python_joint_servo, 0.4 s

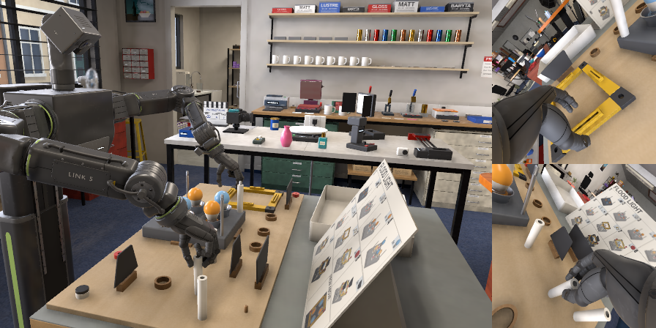R joints 100 58 -114 81 107 -40 -15, 609 -325 88, 0 0 -100, 86 51 0, 14, tips 13 24 105, 20 49 105, 5 51 105, -8 34 56, -18 33 50. L joints 104 65 -122 122 47 -54 74, 498 254 58, 0 0 -100, -100 2 0, 50, tips 12 -8 104, 20 -70 105, 5 -70 105, -8 -34 56, -18 -32 50. Torso joints 734. Base. Camera 859 -964 476, -23 94 -26, 97 25 3
right.servo_j([1.742, 1.017, -1.984, 1.412, 1.864, -0.691, -0.261])
right.gripper.move(0.014)
right.move_thumb(0.013, 0.024, 0.105)
right.move_index(0.020, 0.049, 0.105)
right.move_middle(0.005, 0.051, 0.105)
right.move_ring(-0.008, 0.034, 0.056)
right.move_little(-0.018, 0.033, 0.050)
left.servo_j([1.819, 1.134, -2.135, 2.123, 0.817, -0.935, 1.284])
left.gripper.move(0.050)
left.move_thumb(0.012, -0.008, 0.104)
left.move_index(0.020, -0.070, 0.105)
left.move_middle(0.005, -0.070, 0.105)
left.move_ring(-0.008, -0.034, 0.056)
left.move_little(-0.018, -0.032, 0.050)
torso.move(0.734)
base.move(0.000, 0.000, 0.000)

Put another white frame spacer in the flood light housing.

right.servo_j([1.744, 1.017, -1.983, 1.412, 1.865, -0.694, -0.260])
right.gripper.move(0.000)
right.move_thumb(0.013, 0.031, 0.103)
right.move_index(0.019, 0.047, 0.105)
right.move_middle(0.005, 0.048, 0.104)
right.move_ring(-0.008, 0.034, 0.054)
right.move_little(-0.018, 0.033, 0.048)
left.move_thumb(0.013, -0.008, 0.105)
left.move_ring(-0.008, -0.034, 0.055)
